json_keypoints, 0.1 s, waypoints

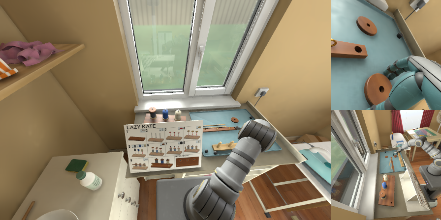R 435 -454 17, 0 0 -100, 63 -78 1, 67, tips 12 -1 104, 18 78 105, 3 79 105. Base. Camera 22 152 717, 72 -5 -69, -6 -100 0
{"arm": {"points": [434.0, -453.3, 137.4, 407.2, -420.1, 17.1, 461.9, -487.5, 17.6], "thumb": [12.3, -0.6, 104.4], "index": [18.2, 78.5, 105.2], "middle": [3.1, 79.2, 104.6]}, "base": [0.0, 0.0, 0.000]}

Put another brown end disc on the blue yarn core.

{"arm": {"points": [434.1, -453.1, 136.5, 410.1, -423.5, 16.3, 458.9, -483.7, 16.7], "thumb": [12.3, 5.4, 104.4], "index": [18.2, 72.5, 105.1], "middle": [3.1, 73.3, 104.6]}, "base": [0.0, 1.0, 0.000]}
